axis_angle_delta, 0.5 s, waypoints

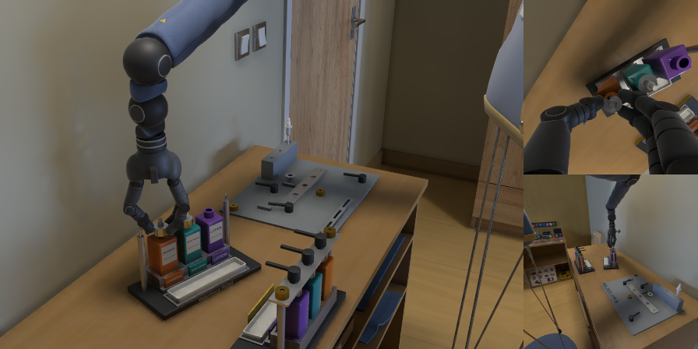R 863 -86 165, -2 -1 -100, -99 -12 2, 20, tips 0 -21 177, 15 21 178, -15 22 178. Base. Camera 705 1090 841, -5 -90 -43, -100 5 1

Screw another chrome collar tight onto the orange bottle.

position: 0.0 -0.1 0.1; rotation: 0.01 0.05 -1.00 5.8; gripper: 0.6; thumb: 0.0 1.1 -0.3; index: 0.0 -0.8 -0.3; middle: 0.0 -1.0 -0.3
base: 0.0 0.0 0.0
